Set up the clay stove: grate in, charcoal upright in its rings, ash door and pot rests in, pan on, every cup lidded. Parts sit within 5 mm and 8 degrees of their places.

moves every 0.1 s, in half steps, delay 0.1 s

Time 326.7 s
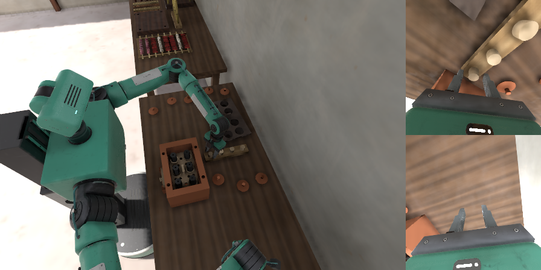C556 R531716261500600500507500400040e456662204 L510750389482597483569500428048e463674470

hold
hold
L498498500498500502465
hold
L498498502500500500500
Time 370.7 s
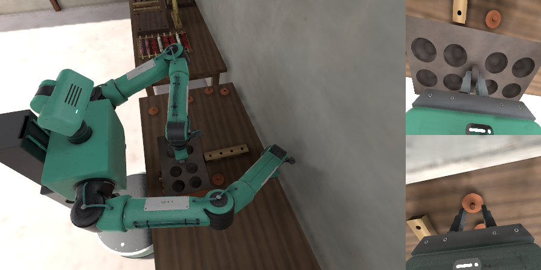C556 R577748358500600500524500403039e511670295 L476709359500600500525500403012e468642451

R496530502500500498500 L498510500
R496520502e501512512 L496508500
R496508500 L496502500
hold
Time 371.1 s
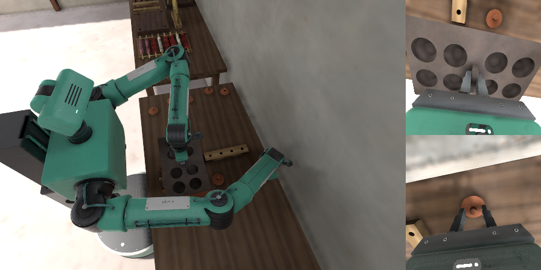C556 R576755359500600501524500403039e511673296 L476712359501600501524500403012e469644450

R498498500
R498498500500500500468 L496506500498500500520
hold
hold
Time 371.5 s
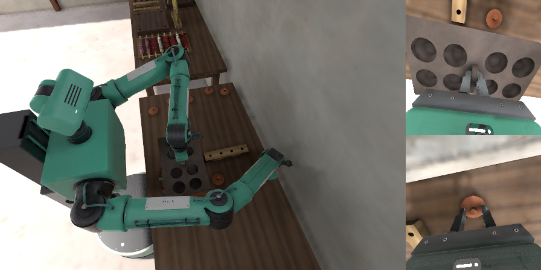C556 R576755359500600501524500403026e511673296 L476713359500600500524500403024e469644451

hold
R498494500 L498496502
R496482500 L498484502
R490466499 L498468500
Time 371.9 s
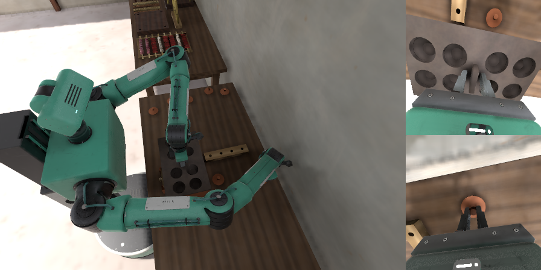C556 R576754359500600500524500403015e511673296 L476713359501600500524500403032e469645451

R470446494 L498448500
R449430486 L498438502
R427426478 L501452518
R414430475e487442431 L505476539500500500508
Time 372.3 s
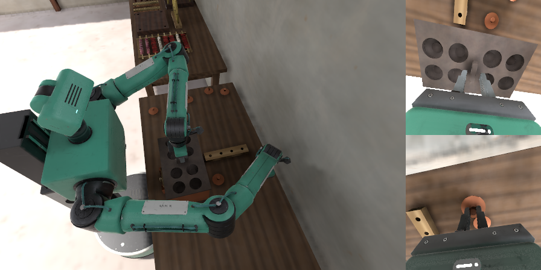C556 R567741356501600501524500403015e510662284 L476701361501600500524500403032e466639453

R408432475e483442434 L513494567
R408432477e479446438 L517502592
R406432476e477452440 L520512606
R406432474e474456444 L520518608
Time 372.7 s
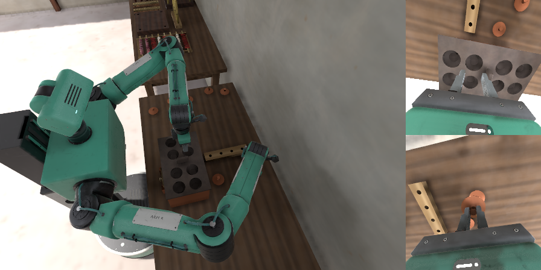C556 R550729351501600501524500403015e506652272 L479701375501600499524499403040e461641464

R408432475e472458448 L520522608502500500500
R408432473e472462452 L520524608
R406434475e470464453 L520526608
R404436474e469466455 L520526608e437528565
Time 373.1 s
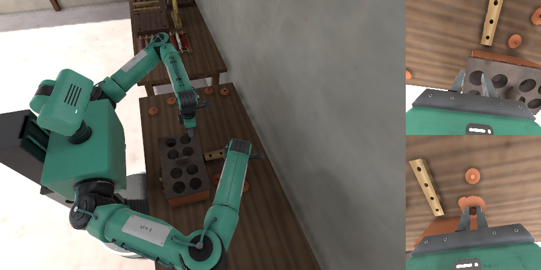C556 R530715345501600501524500403015e500642260 L484706399500600499524499403040e449648482

R402446472e467470455 L520526606e437526557
R398454470e467474457 L522526606
R394466470e469482459 L522528606
R396476472e473486464 L522526606
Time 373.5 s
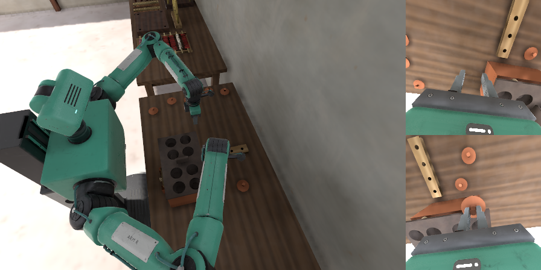C556 R509704339502600500524500403015e492635249 L489712422500600499524499403040e435654496

R414486475e478490472 L520528606
R435490481e485494481 L520528606
R459502489e493498487 L522530606
R476510494500500502500 L522528606
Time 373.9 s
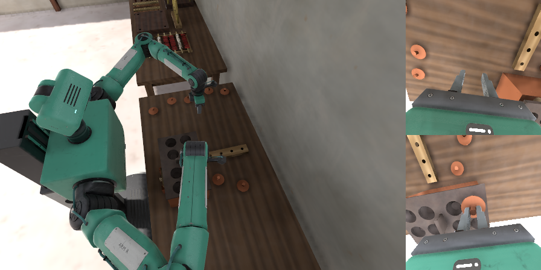C556 R493702334501600500524500403015e487633242 L493719445500600499524499403040e422660504

R490512497 L520528604
R496510498 L520528604
L520528604
L522528606e483510507
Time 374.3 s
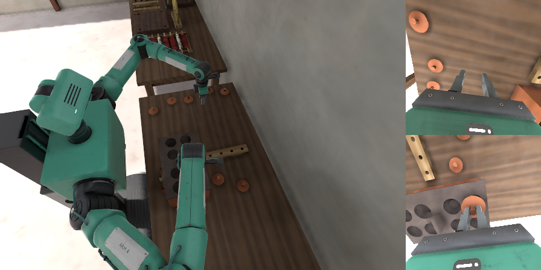C556 R491704334500600500524500403015e487633242 L498726468500600499524499403040e414665508

L522528606
L520526604
L520528604
L522526604
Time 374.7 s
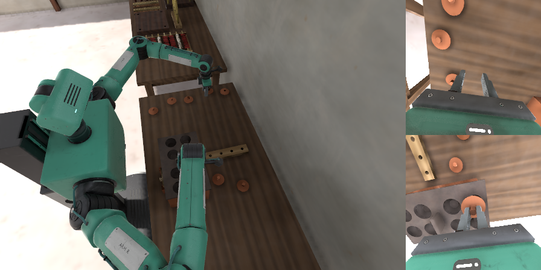C556 R491704334501600500524500403015e487633242 L503732491500600499524499403040e411668509

L522526604e521512494
L520526600e525510492
L517524586e529512490
L513522565e527512490
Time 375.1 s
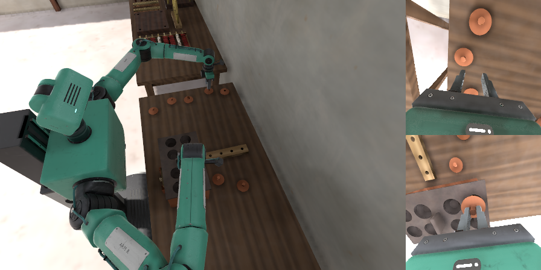C556 R491704334501600500524500403015e487633242 L508738513500600499524499403040e414671508

L509522539e523514492
L505518516e515506493
L502514504e512504495
L498508500502500500500e510504497
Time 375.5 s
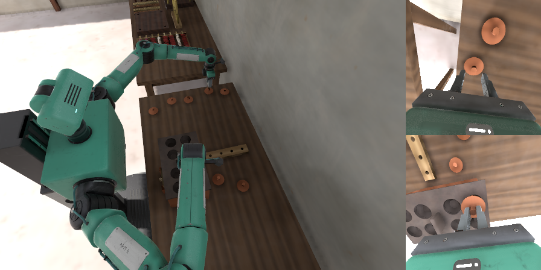C556 R491704334500600500524500403015e487633242 L509743521500600499524499403040e418673507

Le506506498
L498500496
hold
hold
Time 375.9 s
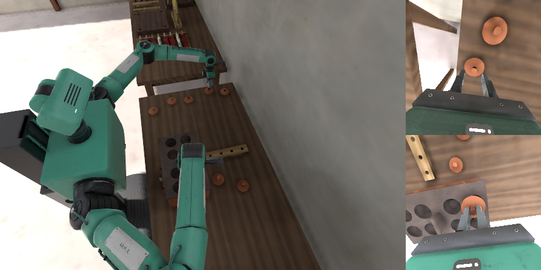C556 R491704334500600500524500403015e487633242 L509745521500600500524500403040e418673507

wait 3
L500494496
hold
hold
L498498498
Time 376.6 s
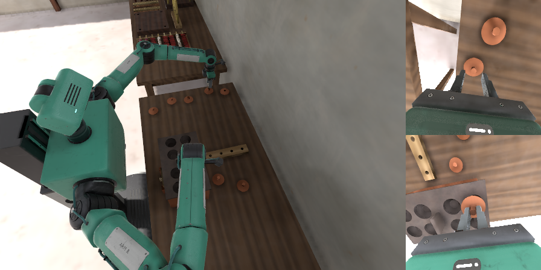C556 R491704334500600500524500403015e487633242 L510744521500600500524499403040e418673507

hold
R498500498 L498500498
R496508496 L498506498
R496516494 L496516496
R498520496 L496530496
R498522496 L496540496502500498500
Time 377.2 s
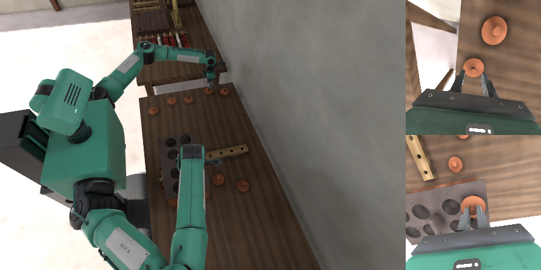C556 R491706333501600500524500403015e488634242 L509746521500600500524499403040e418674506

R496520496 L496538496
R498516498 L496524498
R498508498 L498510498500500500500
hold
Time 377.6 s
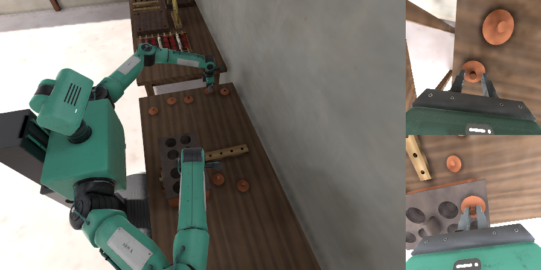C556 R491711333501600500524500403015e489636242 L509754520501600500524500403040e419677506

hold
R498502498500500500517 L498498498500500500467
hold
hold
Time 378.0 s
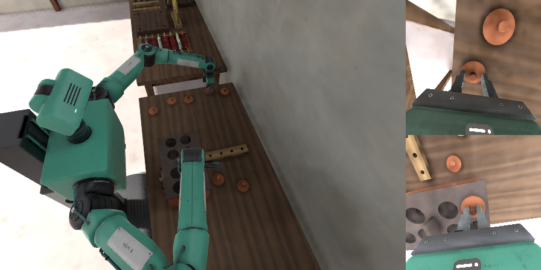C556 R491711333500600500524500403025e489637242 L509755520501600500524500403030e419678506

hold
R498496498 L498494498
R498488498 L498482498
R502478498 L499468492
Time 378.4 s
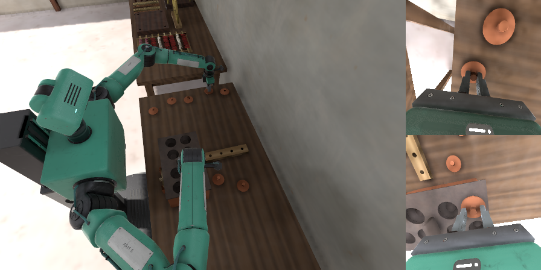C556 R491711333500600500524500403032e489637242 L509754520501600500524500403015e419677506

R512468501 L494454473
R528464504e498486506 L486446449e483474507
R551466512e503488514 L480448424e479472506
R569468515e510494523 L477454406e481478507
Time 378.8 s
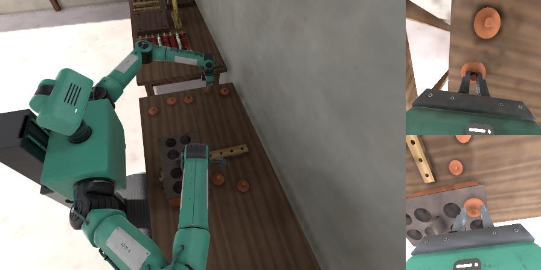C556 R497703335500600500524500403032e488634243 L507744510501600501524500403015e414672508

R571472516e514498525 L476458400e486484505
R563476513e514498523 L476460398e492486501
R544482507e511500519 L474460398e498486500
R526488504e507500513 L474458398
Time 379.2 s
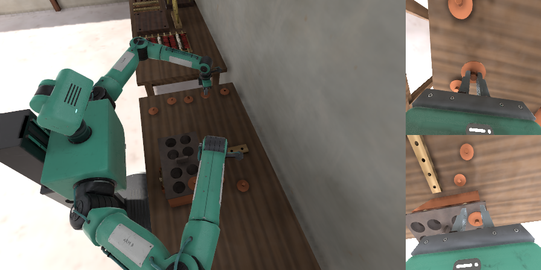C556 R511698338500600500524500403032e490633247 L502736489501600501524501403015e411669509

R510494501 L476456398
L476458398
R498500498500500500500 L476460398
L476460398
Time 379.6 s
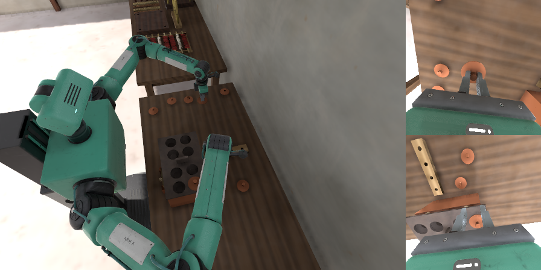C556 R512698338500600500524500403032e491633248 L496727468501600501524501403015e412666508

L476458398e531476486
L474460398
L474460400
L476460400498500502500
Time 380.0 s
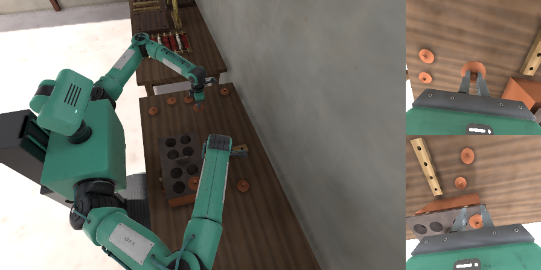C556 R512698338500600500524500403032e491633248 L492720449501600501524501403015e417662506

L476460400
L476460400e551468470
L476458400
L474460400
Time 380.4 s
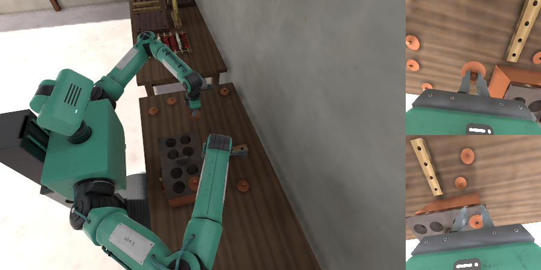C556 R512698338500600500524500403032e491633248 L487712428500600501524501403015e427657501

L474464400
L474466400
L476470400e561464441
R498498500 L475476404e555464442
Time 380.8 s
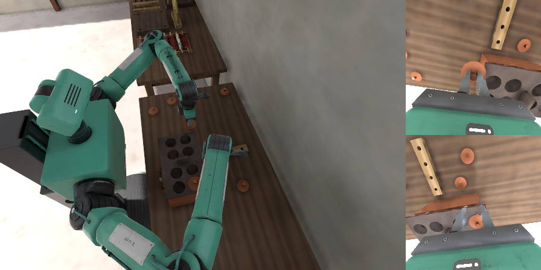C556 R512698338500600500524500403032e491633248 L482704406500600501524501403015e440650491

L478484422
L484490445
L490502469
L493510483
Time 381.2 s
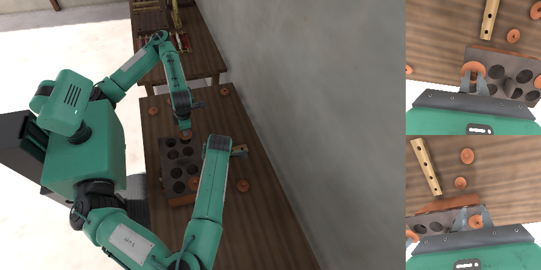C556 R512698338500600500524500403032e491633248 L478701391500600501524501403015e450644480

L496512494
L498508498
hold
L498500502
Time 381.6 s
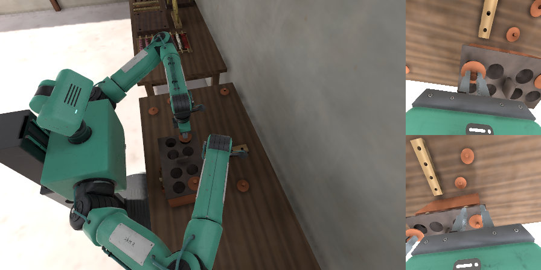C556 R512698338500600500524500403032e491633248 L478704389500600500524500403015e451644478

hold
hold
L498498500
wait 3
R498498502 L498498502
L498500502
hold
hold
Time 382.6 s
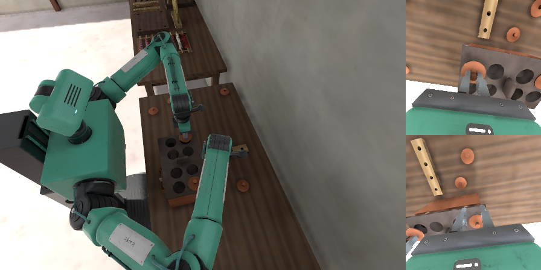C556 R512698338500600500524500403032e491633248 L478704390500600500524500403015e451645478

hold
L496508502
L494516502
L496522500
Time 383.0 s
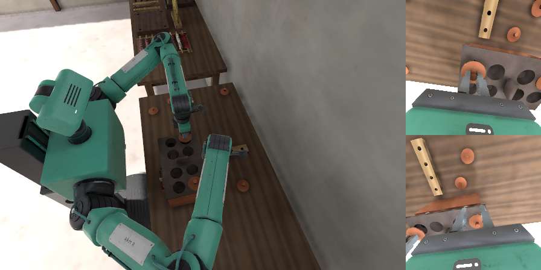C556 R512698338500600500524500403032e491633248 L478706390500600500524500403015e451645478

R498498502 L496522500
L496520500
L496516500500500500517
L498508500
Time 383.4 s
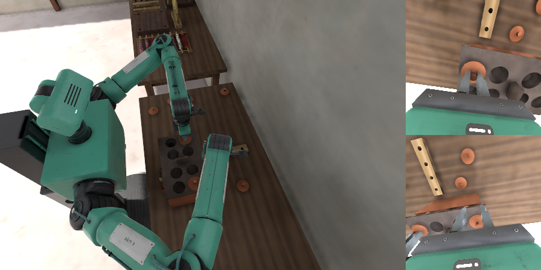C556 R512698339500600500524500403032e491633248 L477710390500600500524500403015e452648479

hold
hold
L498496500
L498484500
L498470502
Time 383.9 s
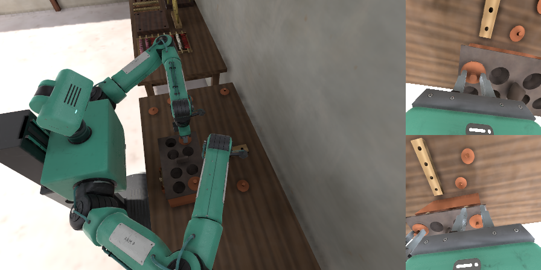C556 R512698339500600500524500403032e491633248 L477711390500600500524500403032e453648479

L496462506
L493464515500500500508
L487478541
L479496567e443504558
